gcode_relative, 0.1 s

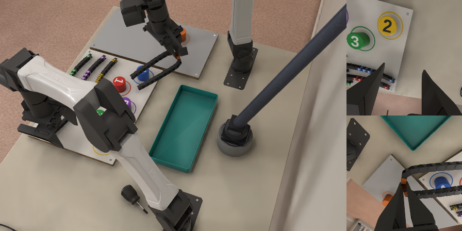R 243 -164 922, -11 -19 -98, 53 82 -22, 9. L 413 202 909, -6 -1 -100, -2 100 0, 75. Camera -69 657 1824, 21 -54 -81, -93 -36 0

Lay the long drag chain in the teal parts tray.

T1 G91 G1 X-7.8 Y12.1 Z-2.1 A-0.3 B0.0 C4.0 S0.0
